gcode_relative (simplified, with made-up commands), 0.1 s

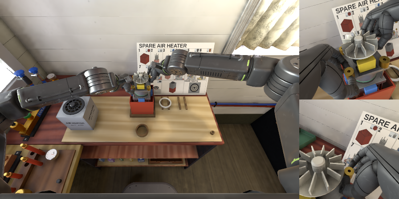R 579 7 1004, -8 47 -88, 99 15 -1, 7, tips 14 24 90, 15 51 92, 5 36 62, -8 34 55, -18 33 50. L 512 70 1004, 4 -46 -89, -100 -10 0, 7, tips 14 -24 91, 15 -51 92, 5 -36 63, -8 -34 55, -18 -33 50. Base. Head 0 53. Camera 129 0 1431, 60 0 -80, 0 -100 0

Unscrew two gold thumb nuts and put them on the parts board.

T1 G91 G1 X-0.5 Y0.0 Z-0.1 A0.0 B0.0 C4.1 S0.0
T1 M100 (thumb) 0.0 2.4 -1.9
T1 M100 (index) 0.3 -1.9 -1.8
T1 M100 (little) 0.9 0.0 -1.0
T2 G91 G1 X0.2 Y0.3 Z-0.1 A0.0 B0.0 C3.5 S0.0
T2 M100 (thumb) 0.8 -6.0 -5.3
T2 M100 (index) 1.4 4.8 -5.3
